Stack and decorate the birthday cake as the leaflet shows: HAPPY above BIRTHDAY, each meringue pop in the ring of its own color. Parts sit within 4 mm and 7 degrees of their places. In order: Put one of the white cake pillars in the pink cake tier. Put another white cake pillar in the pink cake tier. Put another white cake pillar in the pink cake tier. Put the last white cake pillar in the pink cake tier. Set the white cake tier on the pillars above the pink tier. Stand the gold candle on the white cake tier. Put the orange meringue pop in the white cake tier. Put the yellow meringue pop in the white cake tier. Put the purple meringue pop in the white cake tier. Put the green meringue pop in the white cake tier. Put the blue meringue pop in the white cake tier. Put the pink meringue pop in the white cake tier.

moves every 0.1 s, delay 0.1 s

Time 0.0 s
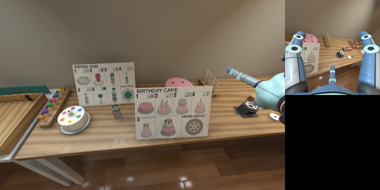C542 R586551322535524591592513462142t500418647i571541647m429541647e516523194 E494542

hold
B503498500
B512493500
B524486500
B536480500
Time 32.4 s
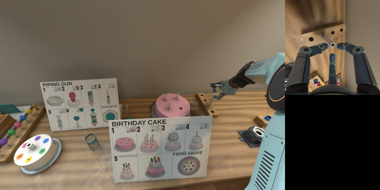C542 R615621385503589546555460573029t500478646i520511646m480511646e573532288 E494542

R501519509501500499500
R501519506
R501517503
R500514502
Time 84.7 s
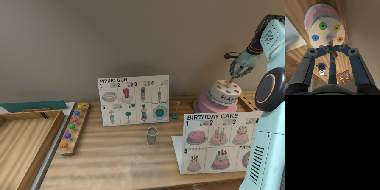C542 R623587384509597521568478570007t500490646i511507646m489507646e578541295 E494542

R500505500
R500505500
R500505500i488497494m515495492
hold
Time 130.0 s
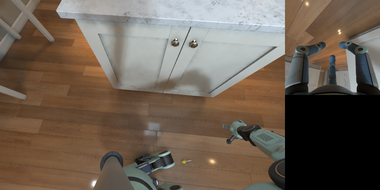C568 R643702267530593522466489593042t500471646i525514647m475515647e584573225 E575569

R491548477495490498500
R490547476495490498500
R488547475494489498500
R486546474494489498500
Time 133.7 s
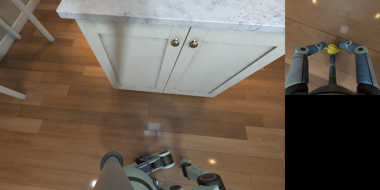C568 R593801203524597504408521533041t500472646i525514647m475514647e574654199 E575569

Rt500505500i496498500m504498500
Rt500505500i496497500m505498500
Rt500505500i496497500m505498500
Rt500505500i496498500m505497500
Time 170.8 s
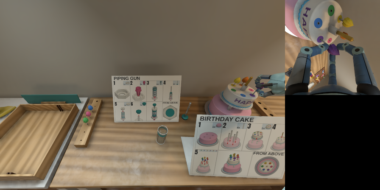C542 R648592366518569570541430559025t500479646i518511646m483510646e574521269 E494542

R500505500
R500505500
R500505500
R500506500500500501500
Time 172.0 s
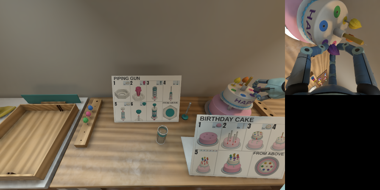C542 R648598366515570570544432559025t500479646i518511646m483510646e577523271 E494542

Rt500504499i494497498m504498499
Rt500501500i499500500m501500500
Rt500498500i502501500m498501500
Rt500496500i503502500m496502500
hold
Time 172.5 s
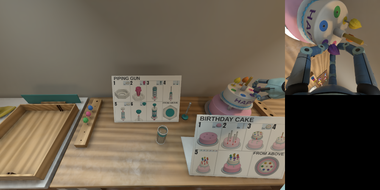C542 R648598366515570570544432559030t500477647i521512646m481511646e577523271 E494542

hold
Rt500498500i501500500m498501500
Rm498501500
R498496497i501500500
R494487490
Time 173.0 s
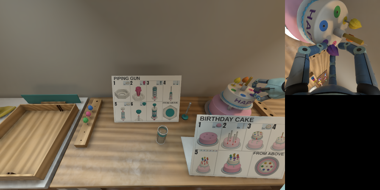C542 R648598366515570570544432559035t500474647i522513647m478513646e577522270 E494542

R481482487499498499500
R463484490497496499500
R450489495495496499500
R445493498495495499500
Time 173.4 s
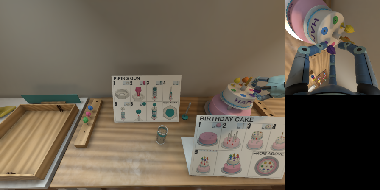C542 R637591361513572568541433562036t500474647i523513647m478513646e566517263 E494542

R444496500495494500500
R445498500495494500500
R446500501495494500500
R444501501496494500500
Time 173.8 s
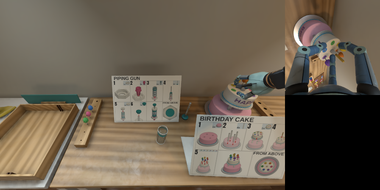C542 R613590360509576564535437570036t500474647i523513647m478513646e555513256 E494542

R444501501496494500500
R445501501496494500500
R445502501496494500500
R445503500497493500500
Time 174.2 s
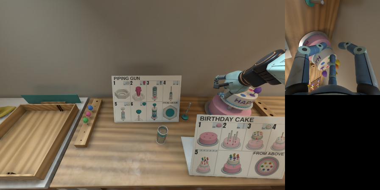C542 R588591360505580560528441576036t500474647i523513647m478513646e550511249 E494542

R445503500497493500500
R445504499497493500500
R445504499498493501500m499500500
R445505499498493501500
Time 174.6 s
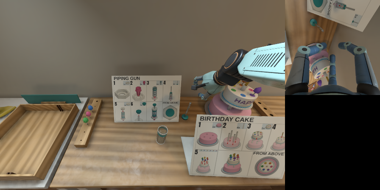C542 R564592360500582557520444581036t500474647i523513647m478513646e548510245 E494542

R445505498498493501500
R445506498498493501500
R445506497499494501500
R445507496500493501500
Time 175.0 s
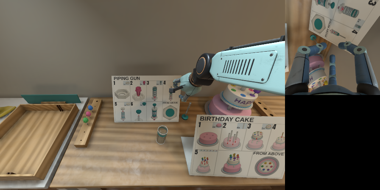C542 R540595359494584555512446583037t500474647i523513647m477513646e549510245 E494542

R445507495500493501500
R446508495500493501500
R445509495500493501500
R445509494500493502500
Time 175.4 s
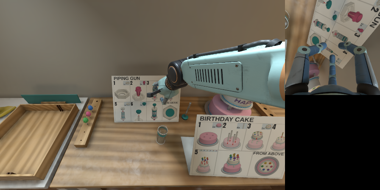C542 R516598356489583554504446584037t500474647i523513647m477513646e548511249 E494542

R446509493501493502500
R446509493501493501500
R445510492501493501500
R446511492502493501500
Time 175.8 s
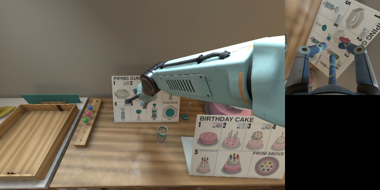C542 R492602353483583554496445583037t500474647i523513647m477513646e544513255 E494542

R446511491502493502500
R447511490502493502500
R448511491503494501500
R448512491503494501500
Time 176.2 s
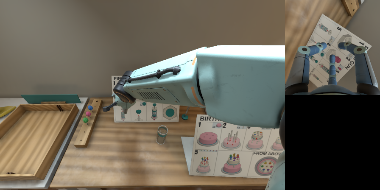C542 R469606349477580555489442581037t500474647i523513647m477513646e535516261 E494542

R447513490503493501500
R448514490503493502500
R448515491504494502500
R449516492504494501500
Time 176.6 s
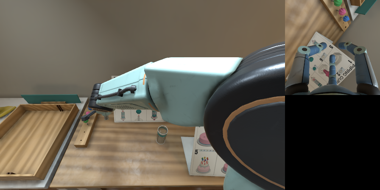C542 R445612345470578556483438577037t500474647i523513647m477513646e523521267 E494542

R450520493504494501500
R451524495504495501500
R458526498503496501500
R471527503502497501500
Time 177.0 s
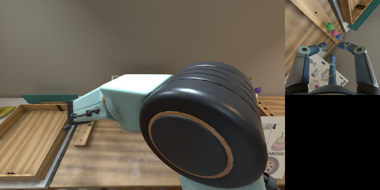C542 R423621342466574558477434572037t500474647i523513647m477513646e508531271 E494542

R484520505501498501500
R495509504
R500502501
hold
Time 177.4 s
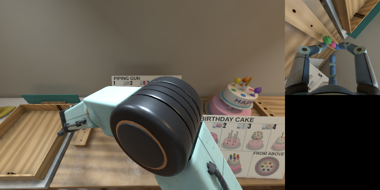C542 R417628344464573558476433570037t500474647i523513647m477513646e503535273 E494542

hold
R499510503
R498519506
R497523508501499500500
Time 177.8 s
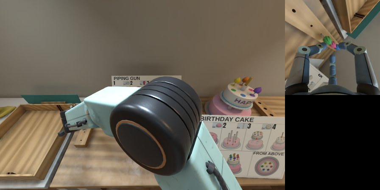C542 R417631344464573558476433570037t500474647i523513647m477513646e502537275 E494542

R496522509
R495518509
R495514509
R497507505
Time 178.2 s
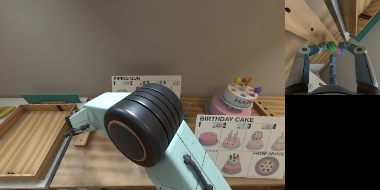C542 R415639348463573558476433570037t500474647i523513647m477513646e498543278 E494542

hold
hold
R500500500t500505500i496497500m504498500
hold
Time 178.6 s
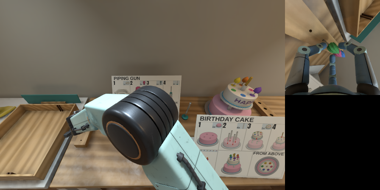C542 R414640349463573558476432570037t500474647i523513647m477513646e497543279 E494542

Rt500505500i496498500m504498500
Rt500500499i500500499m504498500
Rt500500499i500500499m504498500
Rm504498500
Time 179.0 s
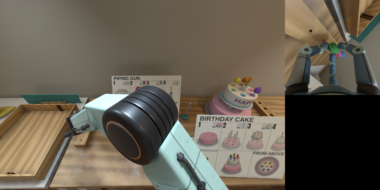C542 R414640349463573558476432570030t500476647i521512647m482511646e497543279 E494542

Rm504498500
Rm504498500
Rm504498500
Rm501500500
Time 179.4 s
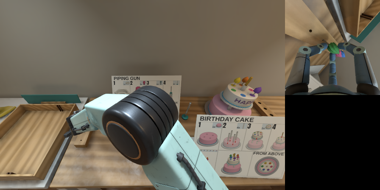C542 R414640349463573558476432570028t500476647i521512646m485509647e497543279 E494542

Rt500505498i495497498m504497497
Rt500508497i490495496m508494495
Rt500510496i487493494m511493493
Rt500508497i490494496m509495495
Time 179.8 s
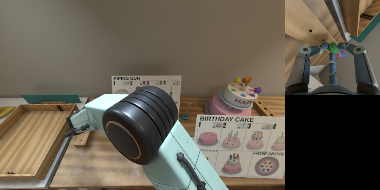C542 R414640349463573558476432570025t500477646i520512646m487507646e497543279 E494542

Rt500507498i492495497m508496496
hold
hold
R500489500
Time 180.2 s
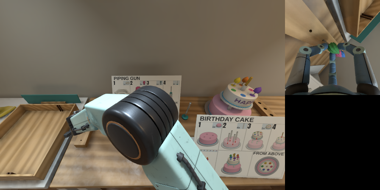C542 R414640349463573558476432570025t500477646i520512646m487508646e497543279 E494542

R501478501
R505471501500501500500
R512468502499502500500
R526470504498503500500
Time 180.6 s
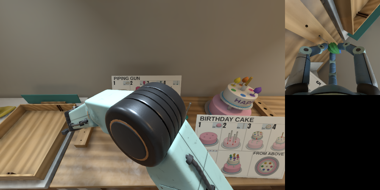C542 R416631349464573558477433570025t500477646i520512646m487508646e502537276 E494542

R540473507497504499500
R548477508497505499500t500507497i490494496m509495496
R550481508498506499500t500508496i489493495m510495495
R550484508498506499500t500510496i488492494m511494494
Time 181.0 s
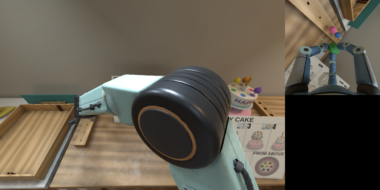C542 R434620352468575558481435574024t500478646i520512646m487508646e516527273 E494542

R551485508497506499500t500510496i487492494m512494494
R551486508497507499500
R551486508497507498500
R551487508498506498500
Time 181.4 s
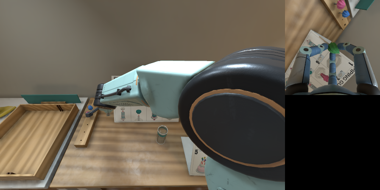C542 R456613356474577558487438577024t500478646i520512646m487508646e528520268 E494542

R551487507498506499500
R551488507498507499500
R551488508498507498500t500509497i489493495m510495495
R552488508499507498500t500510496i487492494m511494494
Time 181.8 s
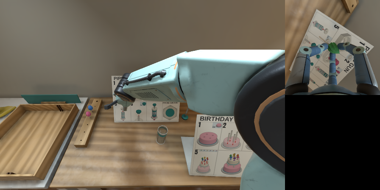C542 R479608359480579557494441580024t500478646i520512646m487508646e538516263 E494542

R552488508499507499500
R552488507499507499500
R552488507499507498500
R552489507500507498500
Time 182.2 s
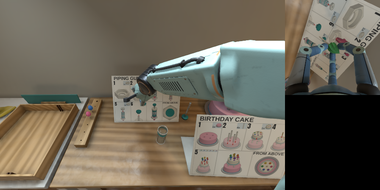C542 R501603362487580558501442581024t500478646i520512646m487508646e545513256 E494542

R553490507500507499500
R552489507500507499500
R553490507500507498500
R553490507500507498500
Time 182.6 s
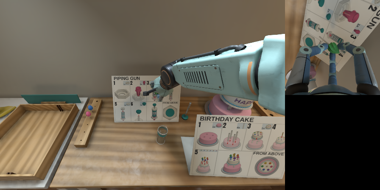C542 R524598365494581559508442581024t500478646i520512646m487508646e548512252 E494542

R553490506501507499500
R553491506501507499500
R553491506501507499500
R552492506501507499500
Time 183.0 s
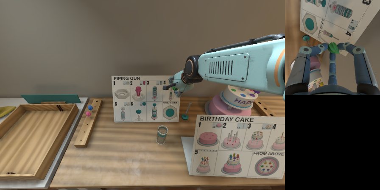C542 R547594368500580560516441579024t500478646i520512646m487508646e549511251 E494542

R553492506502507499500
R554493505502507499500
R554493505502507499500
R553493505502507499500
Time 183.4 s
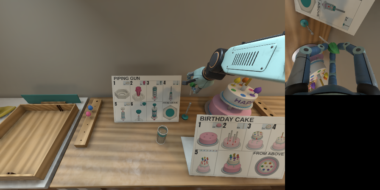C542 R571591371506579561523439576024t500478646i520512646m487508646e550512253 E494542

R554493505502507499500
R553494505502506499500
R553495505502506499500
R553495505502507500500
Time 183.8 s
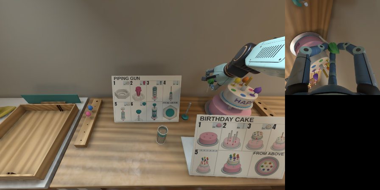C542 R594588373512577563529437572024t500478646i520512646m487508646e554514259 E494542

R553495505503507500500
R553497505503506499500
R551498504503506499500t500509496i488493494m509495495
R543501503503505500500t500510496i487492494m511494495
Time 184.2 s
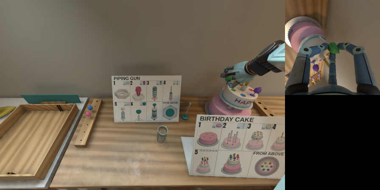C542 R617586376518575564536435567024t500478646i520512646m487508646e562517266 E494542

R531504503502504500500t500508496i489493495m509496496
R516503502t500507497i491494496m508496497
R505501500m507497497
hold
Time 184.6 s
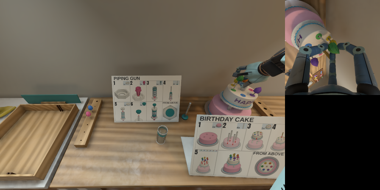C542 R628587377520574565539434564024t500478646i520512646m487508646e566519269 E494542

hold
R500500500501500499500
R500501500502500499500
R500501499503500498500
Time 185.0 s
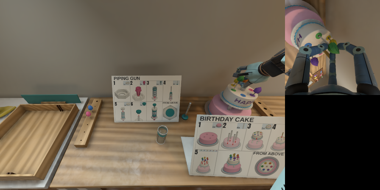C542 R628587376521573565539432563024t500478646i520512646m487508646e565519269 E494542

R501502499504500498500
R501503499503500498500
R501505499502500499500
R500505499
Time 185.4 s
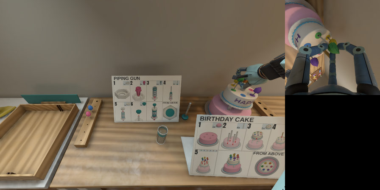C542 R629588376523569569537429560024t500478646i520512646m487508646e565518268 E494542

R500506499
R500505500
R500505501
R500505500
